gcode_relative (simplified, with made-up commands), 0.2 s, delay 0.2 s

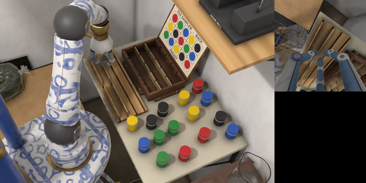R 410 229 926, 0 0 -100, 96 -29 0, 17, tips 0 -17 147, 14 8 146, -14 8 146. Base. Camera -131 -556 2054, 39 42 -82, 74 -67 1

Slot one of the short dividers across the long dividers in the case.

G91 G1 X0.5 Y0.1 Z-1.0
